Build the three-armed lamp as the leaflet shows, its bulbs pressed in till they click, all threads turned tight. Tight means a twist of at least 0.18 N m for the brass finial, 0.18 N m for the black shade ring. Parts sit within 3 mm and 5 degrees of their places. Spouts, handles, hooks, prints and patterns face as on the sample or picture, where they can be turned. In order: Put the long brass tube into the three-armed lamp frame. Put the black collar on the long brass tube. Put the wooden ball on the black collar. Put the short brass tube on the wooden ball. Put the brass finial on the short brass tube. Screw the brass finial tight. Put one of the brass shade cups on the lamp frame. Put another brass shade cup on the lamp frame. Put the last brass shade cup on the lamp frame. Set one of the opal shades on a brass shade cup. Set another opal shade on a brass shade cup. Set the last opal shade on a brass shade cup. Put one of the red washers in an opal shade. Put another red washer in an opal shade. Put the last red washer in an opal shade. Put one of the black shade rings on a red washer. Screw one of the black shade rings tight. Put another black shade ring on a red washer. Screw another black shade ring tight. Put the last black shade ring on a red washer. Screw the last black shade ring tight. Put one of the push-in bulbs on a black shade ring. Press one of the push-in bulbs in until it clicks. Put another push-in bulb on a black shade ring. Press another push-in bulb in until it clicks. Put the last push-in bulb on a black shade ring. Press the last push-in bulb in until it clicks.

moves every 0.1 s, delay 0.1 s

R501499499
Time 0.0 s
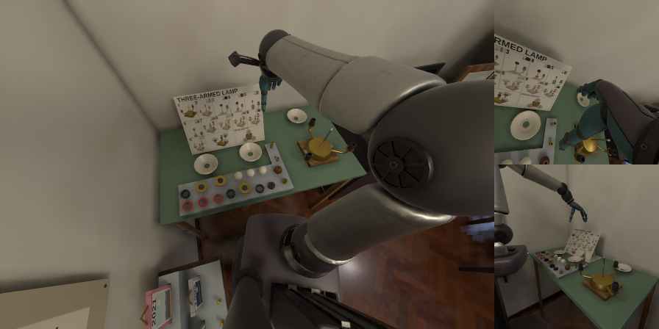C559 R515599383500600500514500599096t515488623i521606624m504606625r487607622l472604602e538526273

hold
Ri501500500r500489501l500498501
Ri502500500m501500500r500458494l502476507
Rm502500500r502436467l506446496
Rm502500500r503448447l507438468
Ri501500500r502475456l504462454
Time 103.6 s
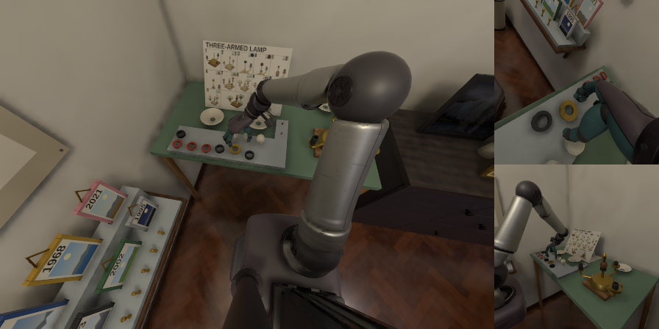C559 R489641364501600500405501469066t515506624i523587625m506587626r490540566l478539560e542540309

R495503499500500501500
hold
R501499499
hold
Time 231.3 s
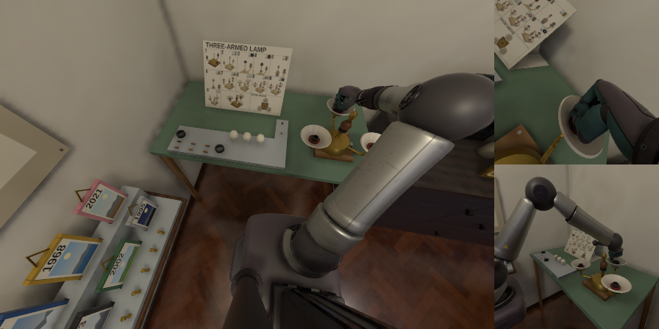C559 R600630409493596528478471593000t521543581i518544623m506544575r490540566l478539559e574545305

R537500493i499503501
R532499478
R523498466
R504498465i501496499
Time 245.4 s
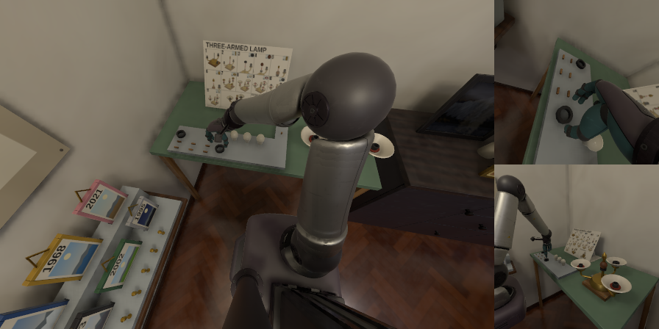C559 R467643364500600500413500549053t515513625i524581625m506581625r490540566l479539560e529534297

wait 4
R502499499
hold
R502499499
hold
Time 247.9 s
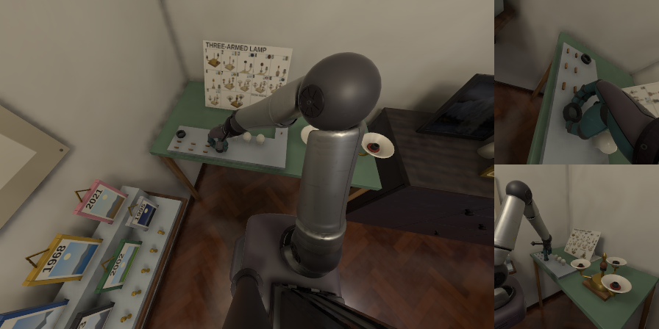C559 R467651364500600500413500549037t515520624i524573625m506572625r491540563l479539557e530537303

R535469497500502499500r500500497l500500498
R549468496500503500500r500500497l500500498
R559470495500505500500e519484462
R563472494500506500500r499501497l500501498
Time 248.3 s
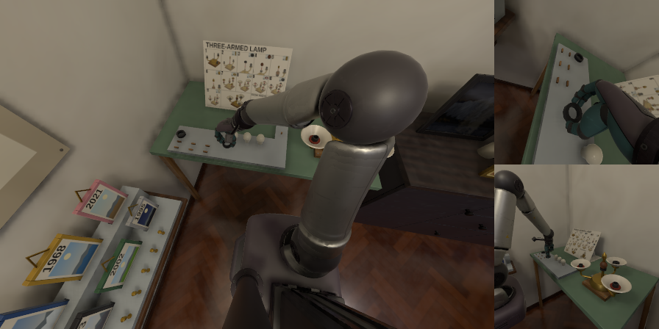C559 R479641364500600500414500551037t515520624i524573625m506572625r491540559l479540554e534532294

R564474494500506500500
R565475494500506500500
R566477494500507500500m500495498r500501499l500501498
R566478494500508500500
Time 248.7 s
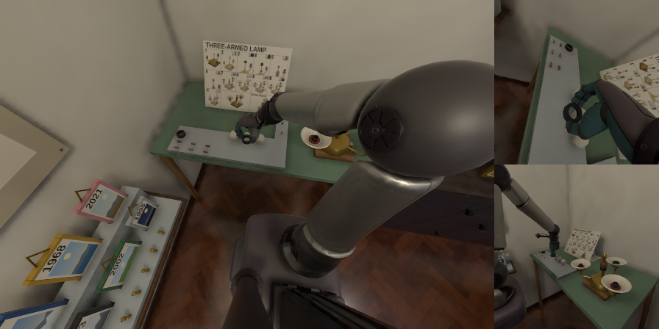C559 R501632362500600500418500557037t515520624i524573625m506572625r490541557l478541552e539528281

R567479494500509500500
R567480494499510500500m500495499r500502499
R567481494499511500500
R567482494500512499500
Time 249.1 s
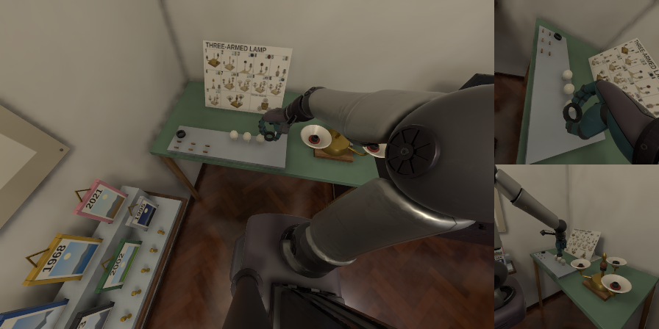C559 R523625360499600500425499566037t515520624i524573625m506572625r490542556l478542551e542526272

R568482494500513499500
R568483494500513499500
R568484494500514500500
R568486494500515500500
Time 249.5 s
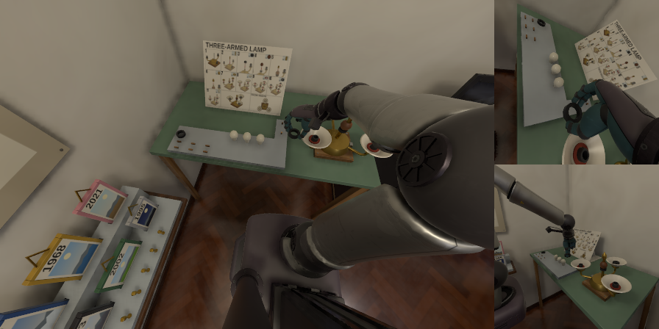C559 R546619359500600500435500576037t515520624i524573625m506572625r490543556l478542551e542526267

R568487494500516500500
R568488494500517500500
R568489494500517500500
R568491494500518500500
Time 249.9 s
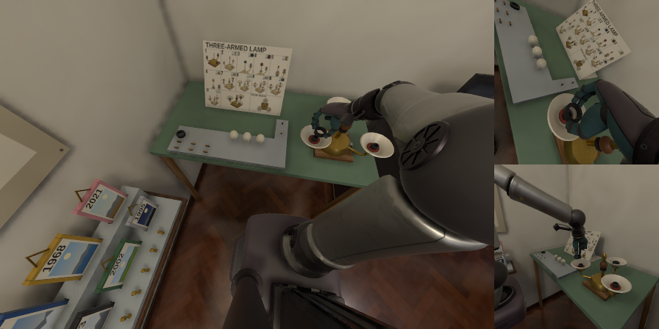C559 R569615357500600501451499587037t515520624i524573625m506572625r490543556l478542551e543526267

R569493494499519500500
R569495494500520500500
R569497494500520499500
R569500494500521499500
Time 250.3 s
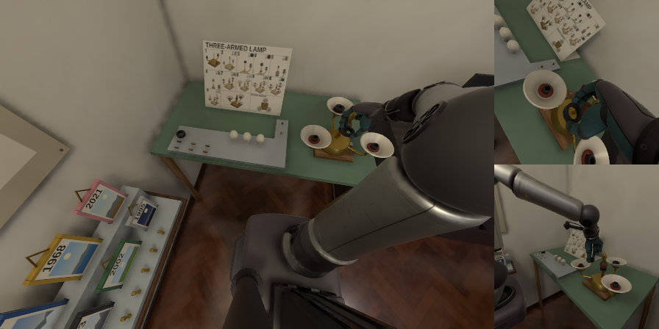C559 R593612356499600500472499596037t515520624i524573625m506572625r490543556l478542551e546526272

R568506494500521499500
R567512494500521500500
R558517494500518500500
R546520495500513500500e519510525
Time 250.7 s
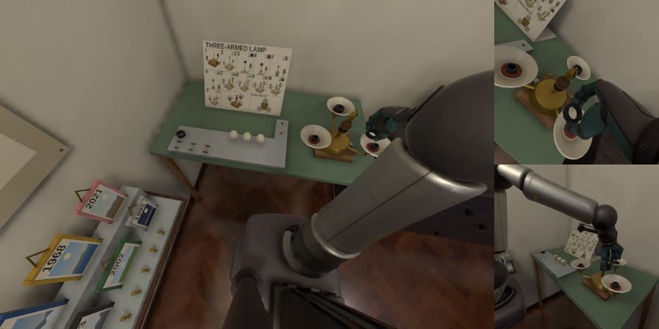C559 R616615354499600500496500600037t515520624i524573625m506572625r490543556l478542551e552528280

R529517496500508499500t500510499i500494499
R515511498
hold
hold
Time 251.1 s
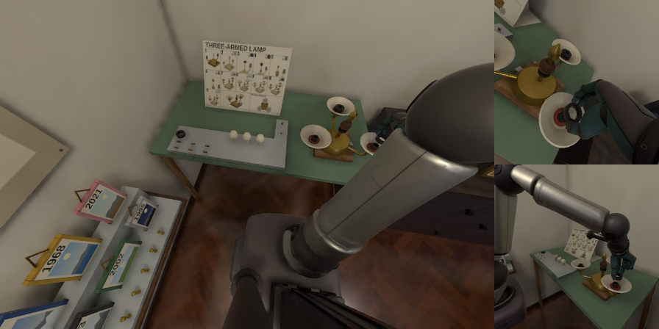C559 R626620353500600500505500600037t515520625i524572625m506572625r490543556l478542551e558531287

hold
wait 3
R498499499
hold
hold
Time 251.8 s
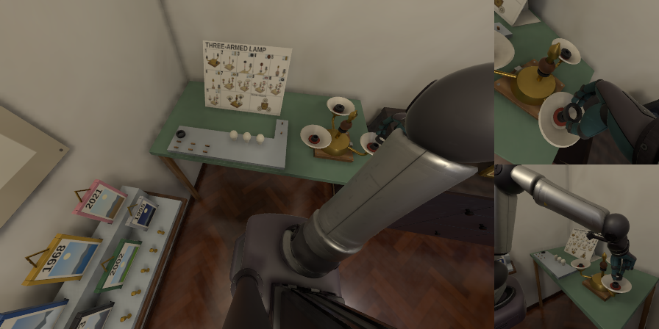C559 R626620353500600500505500600037t515520625i524572625m506572625r490543556l478542551e558531287

hold
hold
R499509499
R499517499
R500522498
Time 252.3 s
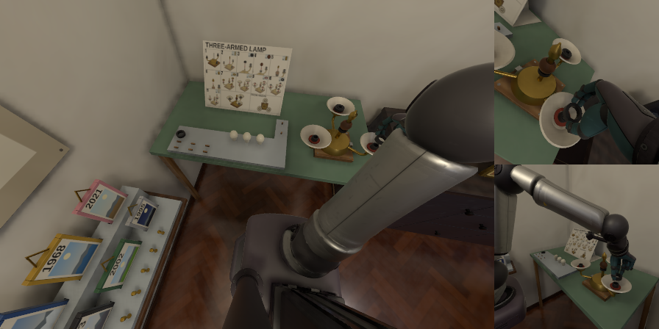C559 R625621353500600500505500600037t515520625i524572625m506572625r490543556l478542551e558531287

R500519498
R500516498
R500514499
hold
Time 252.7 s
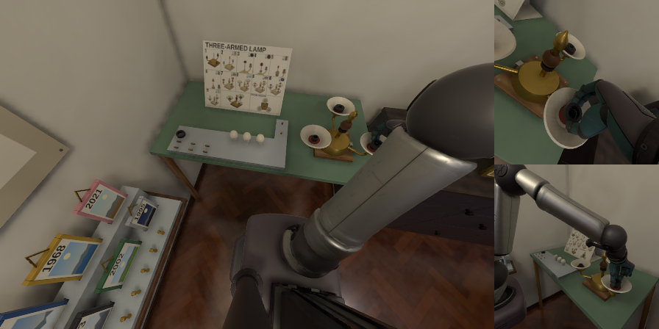C559 R626628353500600500505500600037t515520625i524572625m506572625r490543556l478542551e560532289

Rt501508498i499496499m500496499
Rt500503500i500499500m500499500
R499498499t500499500i500501500m500501500
Rt500497500i500503500m500503500
Rt500495500i500505500m500505500
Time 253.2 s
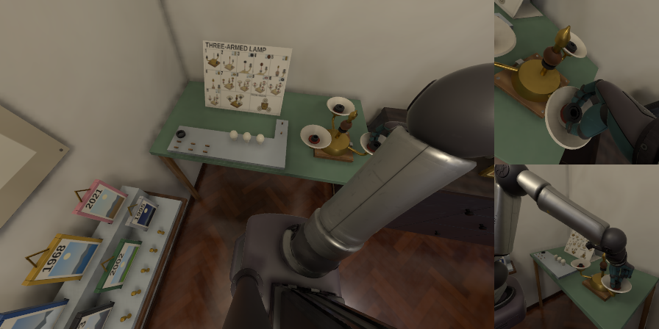C559 R626630353500600500505500600040t515518625i524573625m506573625r490543556l478542551e561533290

Rt500496500
R500498499t500498500r500498502l500499502
R500492499r500499504l500499503
R501487498501500500500t501501500r500497505l501498506
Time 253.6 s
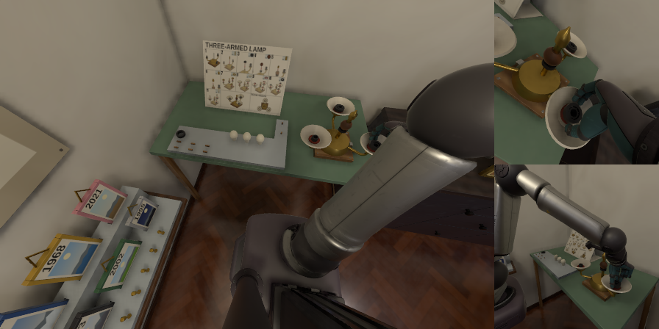C559 R625629353500600500505500600048t514514625i524577625m506577625r490542557l478541552e561533290

R504486494505500500500r500499506l500500504
R507490489510500500500l500500502
R511494483515500499500r500500504l500500502
R514495480518500499500
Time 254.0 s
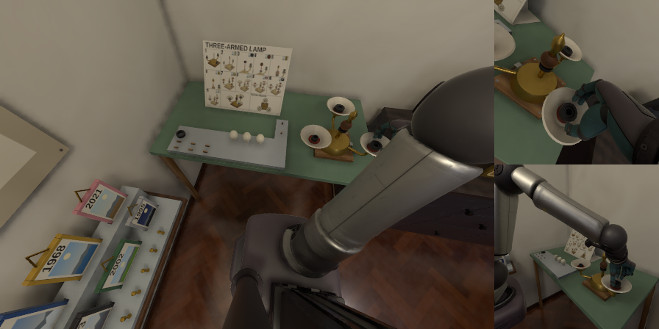C559 R627625351500600507505493600047t515515625i524577625m506578625r490540563l478540556e560532287

R514496480518500499500r500500502
R513496482516500499500l500500502
R508498488511500499500
hold
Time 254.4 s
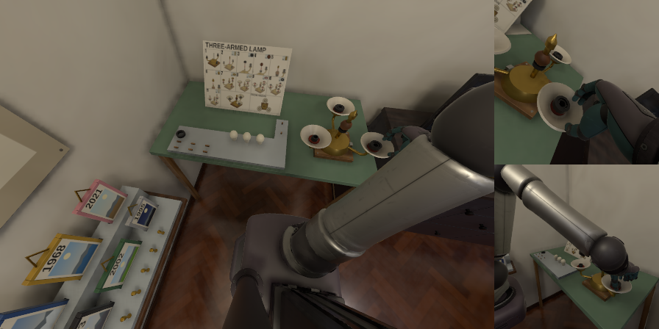C559 R632624346501596527505473596047t515516625i524577625m506578625r490540566l478540558e564532283

Rl501499501
hold
hold
Rt504502500i500504500m500501500
Rt530518498i501520499m500513502r500499505l500500501
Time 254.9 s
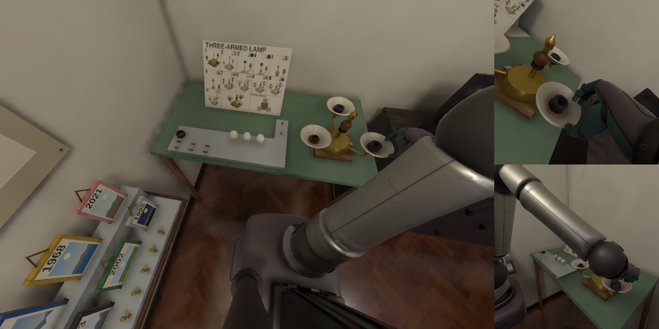C559 R632624345502596529505470595047t515516625i524578625m506578625r490540566l479539560e565532282

Rt550540485i502541491m500539500r498509535l499500514
Rt548560468i502556475m499560488r494551554l492522540
Rt521573454i501545474m498558477r493595532l483564537
Rt491556460i500524482m498537477r494595497l480578513
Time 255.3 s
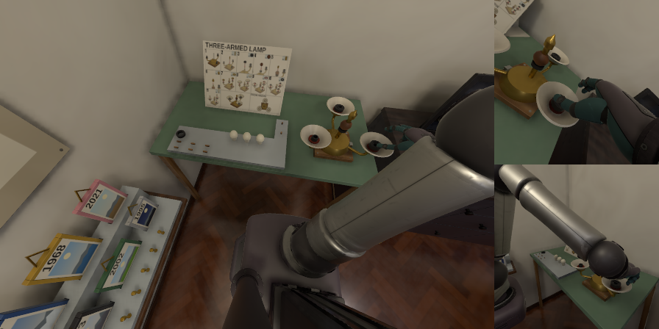C559 R632624345502596529505471595051t571561605i526627611m506627622r487565615l477546589e565532282

Rt485530478i500508492l484561488
Rt491509494i499498502m499503496r499520484l494526484
Rt498493507i494478518m499479515r500496503l498505495
Rt494479513i490445529m499432520r502451521l503481511
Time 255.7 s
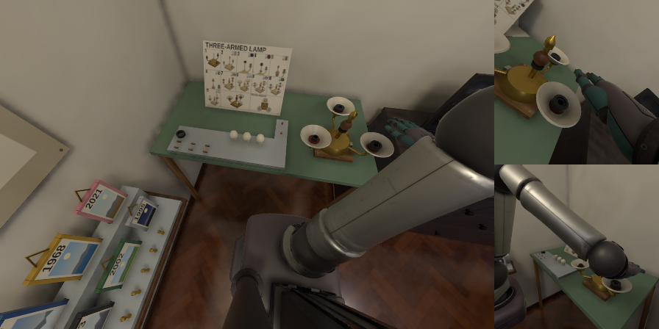C559 R632624345502596529505471595029t559601575i526640601m504651604r482643599l458619589e565532282

Rt483465512i492419522m501401489r506409502l513439510
Rt471457502i497430508m502419459r507410463l518425484
Rt471463493i500459498m502459452r505446451l515443459
Rt481476493i501486497r502485467
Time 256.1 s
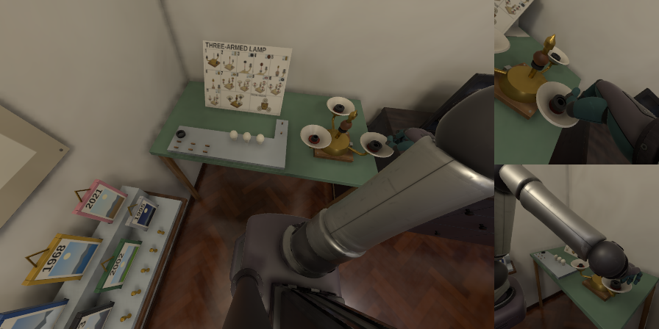C559 R632624345502596529505471595000t537563587i517558627m505548591r489545590l470548590e565532282

Rt490489495i500498499
Ri500498500m500500497r500500494l501500495
R500502499t497497499i500496499
R499508499
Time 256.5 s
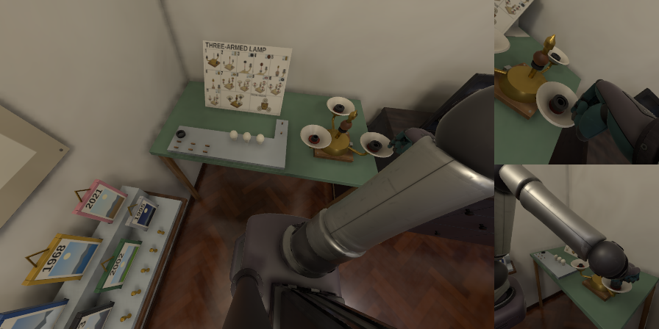C559 R632624345502596529505471595000t523546581i517551625m506544575r490540569l478539561e565532282

R499513499i500497499l500500499
R499517499r500500499
R490514501
R473509504
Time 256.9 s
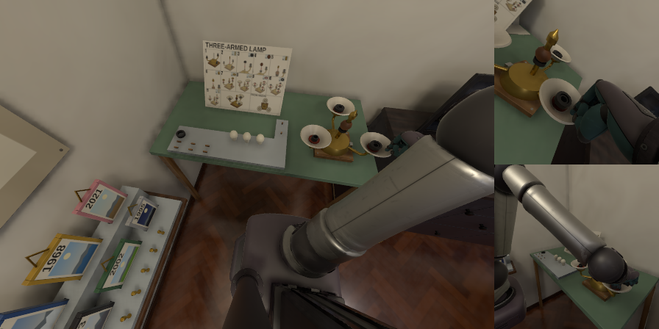C559 R632628345502596529505471595000t521544581i518546624m506544574r490540566l478539560e567533283

R463503511
R465501517
R476500527t500501500i500502501
R488500537
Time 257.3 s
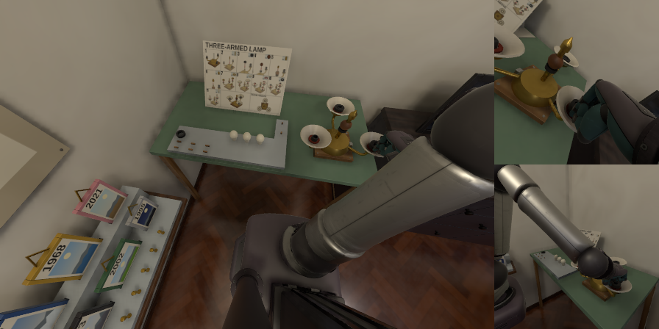C559 R622630349502596529505471595000t521543581i518542622m506544574r490540566l478539559e563531282

R506500533i499505502
R528500518i499506502
R537501498
R534500483i499503501
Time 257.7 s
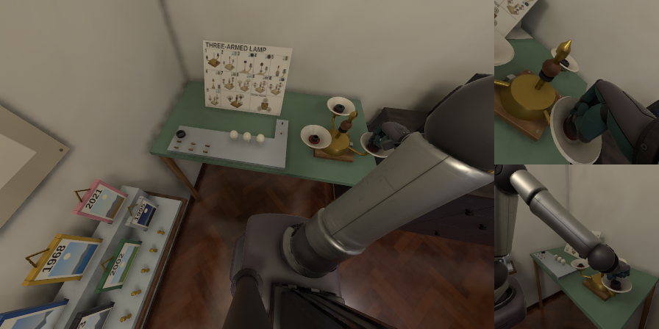C559 R624630358501596529505471595000t521544581i517548625m506544574r490540566l478539559e564532285

R524500470
R512498461i500497499
R494499465i500496499
R472500481
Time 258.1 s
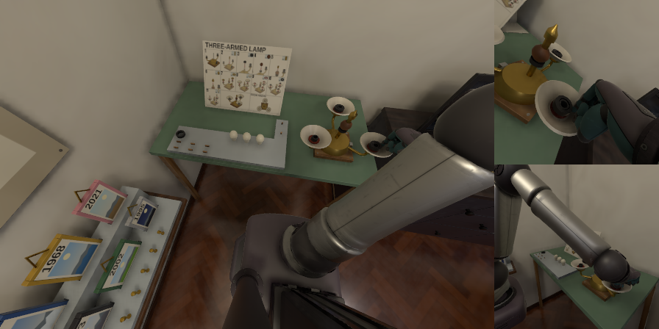C559 R632630349502596529505471595000t521544580i516552626m506544574r490540566l478539559e569534286

R462501501i501496499
R463501516
R474500528
R487499537i499505502
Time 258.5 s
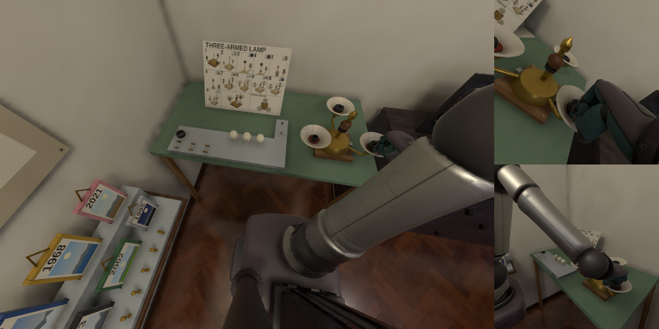C559 R622630349502596530505470595000t521544580i518541622m506544574r490540566l478539559e563531282

R506499533i499505502
R527500518i499506502
R537502498
R534501483e518508510
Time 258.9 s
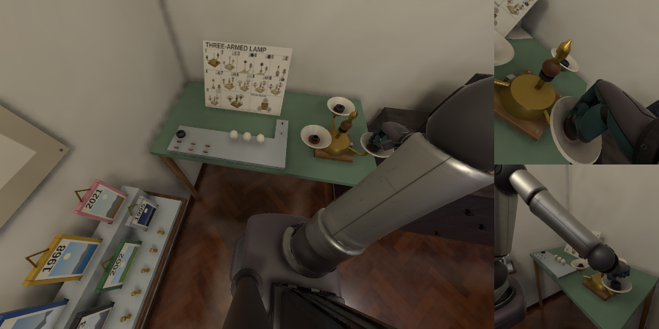C559 R624630358501596529505471595000t521544580i517548625m506544574r490540566l478539559e565532285

R524500471e510503501
R511498461
R493499465
R472500480i500495499
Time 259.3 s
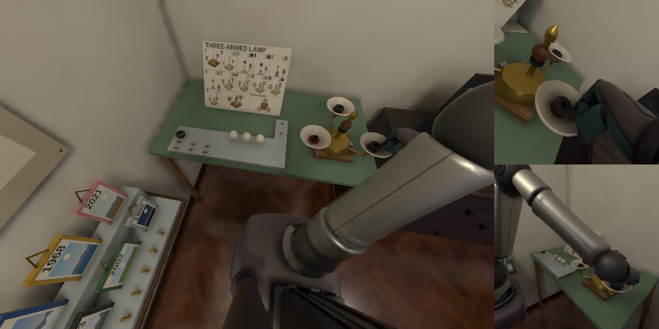C559 R632630349502596529505471595000t521544580i517550625m506544574r490540566l478539559e569534286

R462501501i500499500
R465502516
R476500527
R488498536i499505502
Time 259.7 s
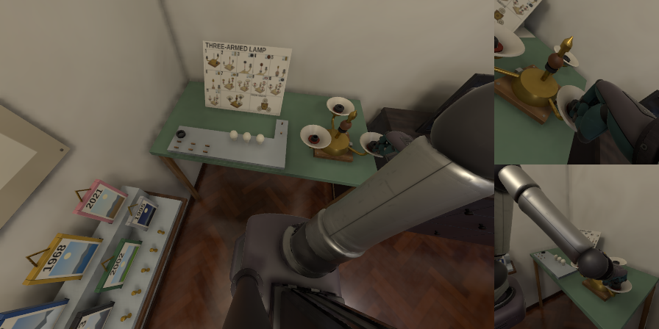C559 R622631349502596530505470595000t521544580i518541622m506544574r490540566l478539559e563531283

R506498533i498509503
R527501518i499506502
R537503499
R534502484i500503501
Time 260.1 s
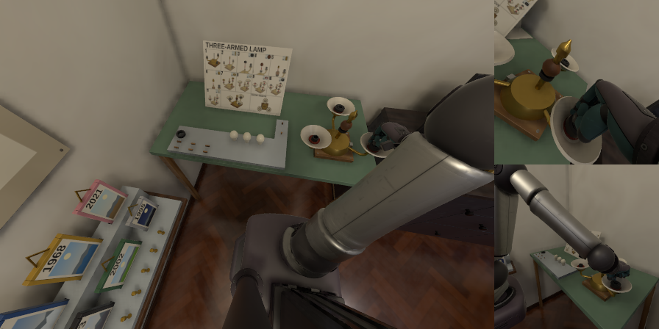C559 R624631358501596529505471595000t521544580i517549625m506544574r490540566l478539559e564532286

R524500471
R511497461i500497499
R503496463i500496499
R498496475i500495499
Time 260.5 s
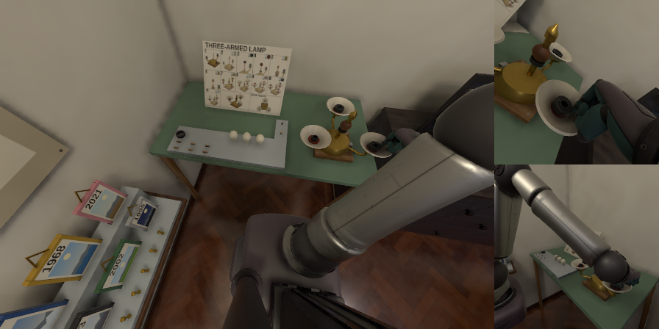C559 R632631349502596529505471595000t521544580i517552626m506544574r490540566l478539559e569534286

Ri500498499
R500500497
hold
Ri500499500
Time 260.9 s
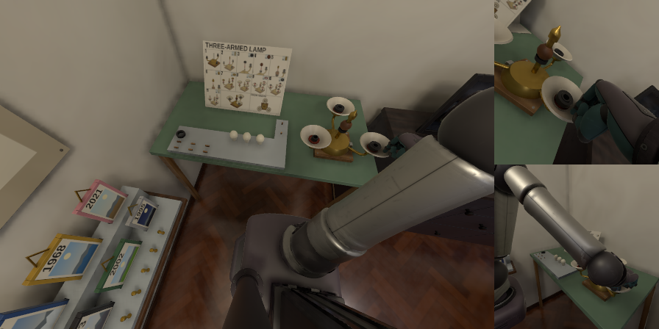C559 R632630345502596529505471595000t521544580i517548624m506544574r490540566l478539559e568533284

Ri500498500
Ri500499500
R490500501i500501500
R473503505
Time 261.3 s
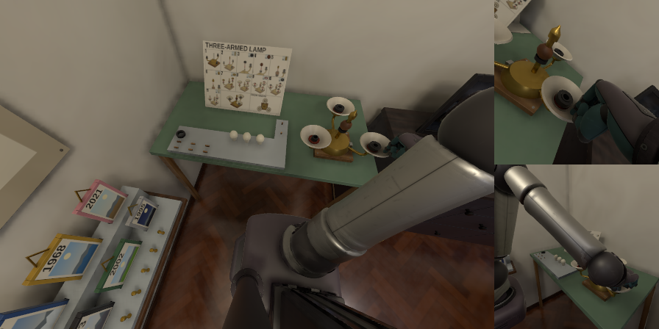C559 R632630345502596529505471595000t521544580i517547624m506544574r490540566l478539559e568533284

R463504511
R465503517
R475500527i499506502
R488497537
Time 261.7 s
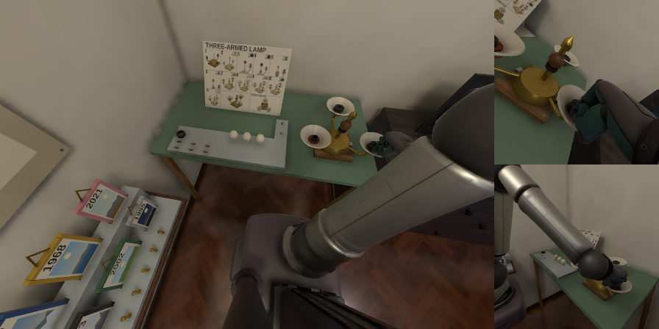C559 R622631349502596529505471595000t521543581i518542622m506544574r490540566l478539559e564531282

R507497533
R528500518i499506502
R537503498i499503501
R534503483
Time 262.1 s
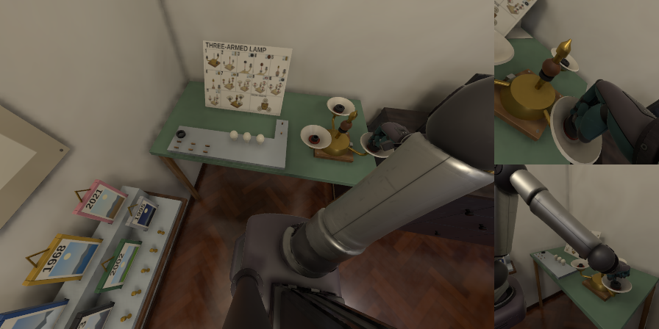C559 R624631358501596529505471595000t521544580i517549625m506544574r490540566l478539559e565532285

R523500471i500498499
R511496462500500500500
R493496466i501493498
R472500480i502490497
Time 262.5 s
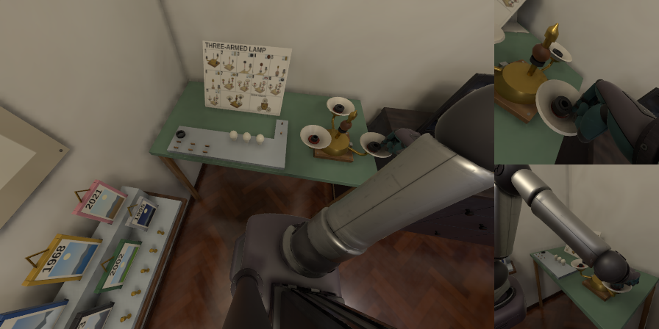C559 R632631349502596529505471595000t521544580i516552626m506544574r490540566l478539559e569534286

R462503500i501496499
R464504515
R476501527
R488496536
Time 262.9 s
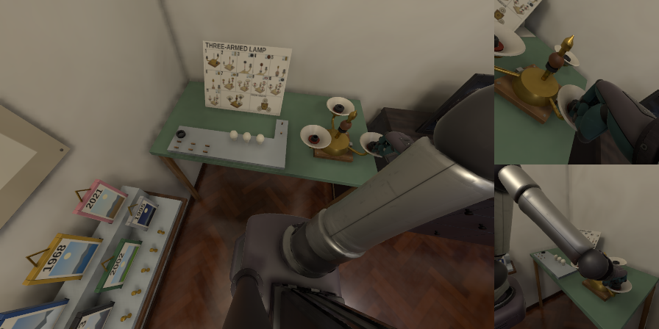C559 R622631349502596529505471595000t521544580i519541622m506544574r490540566l478539559e564531282

R505496534i498508503
R527500518i498506502
R537504498i499503501e521512517
R535504483
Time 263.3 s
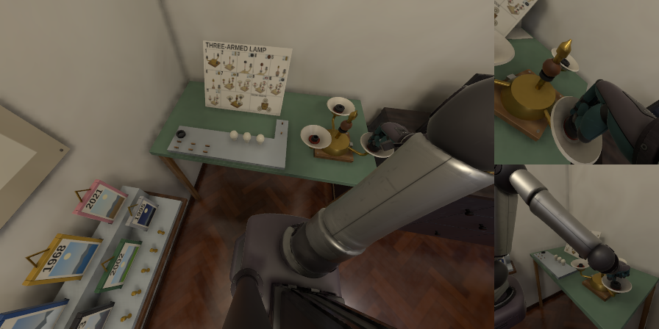C559 R624631358501596529505471596000t521544580i517548625m506544574r490540566l478539559e565532285

R525501470
R512495462
R503490464i501492498
R498486476i501492497
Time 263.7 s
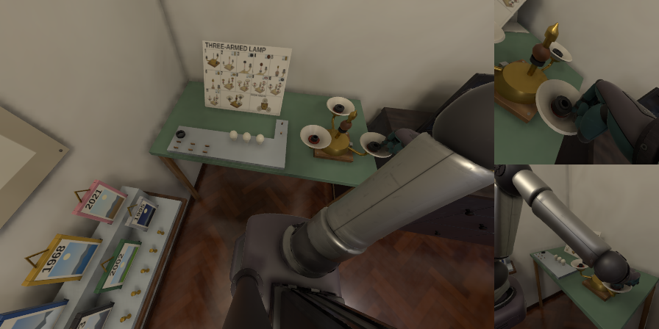C559 R632631349501596529505471595000t521544580i517552626m506544574r490540566l478539559e569534286

R496485492497501500500i501497499
R493488504492502501500i500501500
R490490512487503501500
R487491516483504502500i499500500
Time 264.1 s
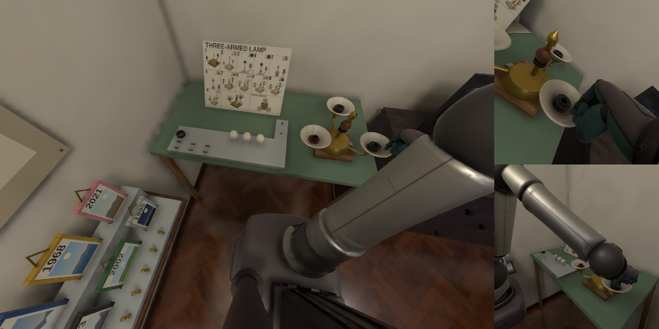C559 R631626346501597524507476597000t521544580i518547624m506544574r490540566l478539559e565532283

R486490518482505501500i500500501
R486491517483505501500
R490492513487504501500
R494495507
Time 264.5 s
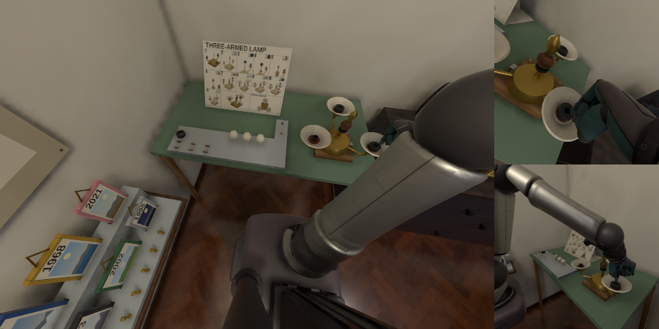C559 R626624351500600504512496599000t521544580i518547624m506544574r490540566l478539559e559531285

hold
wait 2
Ri499502500
Rt500500508i499510503m500499504
Rt498492529i498529505m499505523
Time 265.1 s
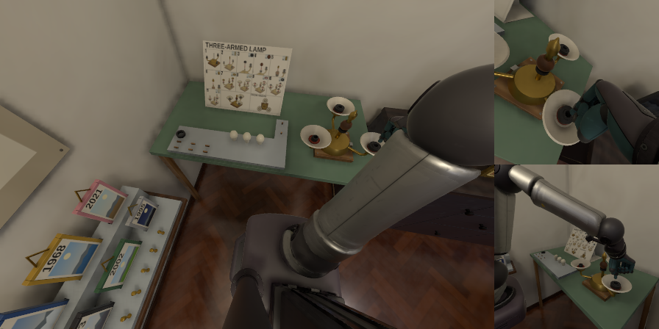C559 R625623352500600500513500599000t521544580i518546624m506544574r490540566l478539559e557531286

Rt495468543i500545503m499525543
Rt495449534i503543499m501549544l501500500
Rt496453515i507532495m502550528
Rt498471500i505519496m501541509
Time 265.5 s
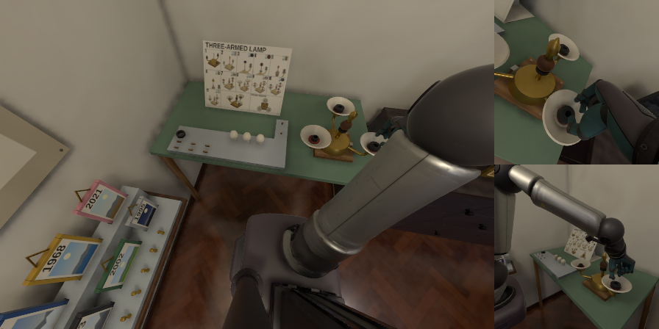C559 R625623352500600500513500599043t517518623i518587628m505565616r490540566l478539559e557531286

Rt499488498i504511497m500521501
hold
hold
R500501499t500510502i501493501m500495500
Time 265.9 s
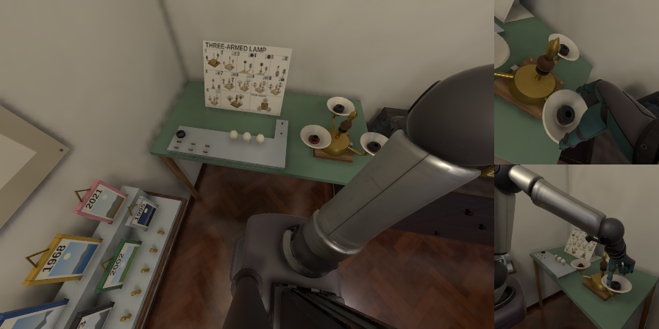C559 R625623352500600500513500599096t515488623i523605625m506606626r490540566l478539559e557531286

R500502499500499500500t500512501i500488501m500488499
R500504500500498500500t500514501i500487501m500489500
R500505500500497500500t500511500i500489500m500488500
R500507499500497500500t500511500i500489500m500488500
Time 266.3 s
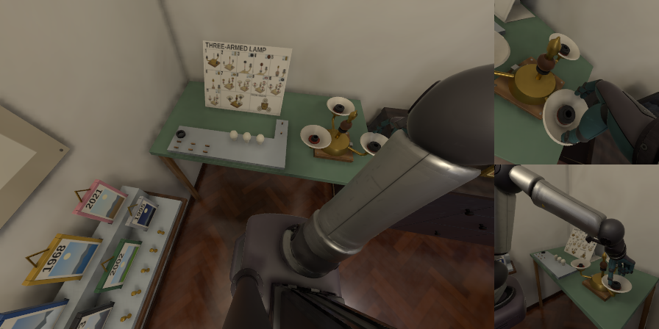C559 R625624352500600500512500599080t515500625i523594626m506596625r490540566l478539559e558531286

R500508499500497500500t500512500i500490500m500488500
R500509499500497500500t500511500i500489500m500488500
R500509500500497500500t500503500i500499500m500499500
R500510499500497500500t501512498i500495499m500495499r500501498l501501498
